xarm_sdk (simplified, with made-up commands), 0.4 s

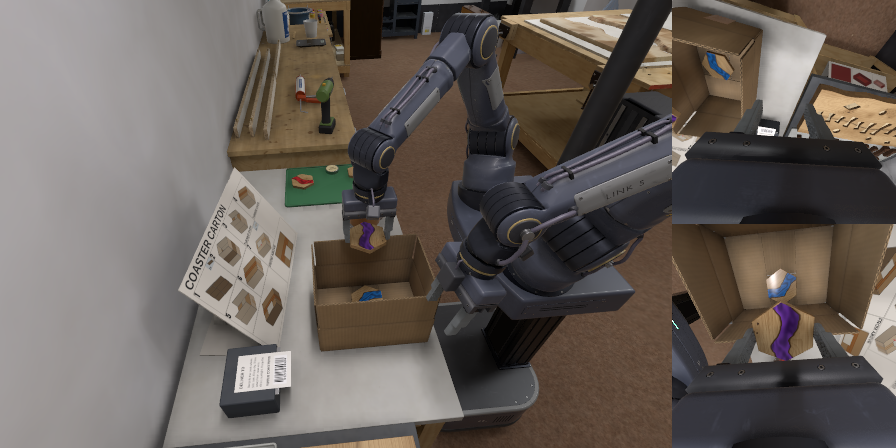R 456 75 1049, 0 -1 -100, 100 1 0, 82. L 356 306 1074, 26 4 -97, -16 99 0, 60. Base. Camera 557 619 1591, -4 -74 -68, -100 8 -3
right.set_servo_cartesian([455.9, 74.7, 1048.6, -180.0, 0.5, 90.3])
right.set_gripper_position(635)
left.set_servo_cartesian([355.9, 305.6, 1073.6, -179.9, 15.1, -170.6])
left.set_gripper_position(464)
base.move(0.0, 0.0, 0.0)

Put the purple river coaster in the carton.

right.set_servo_cartesian([451.2, 110.9, 1047.1, -180.1, 0.1, 89.8])
right.set_gripper_position(543)
base.move(0.1, -0.1, 0.0)
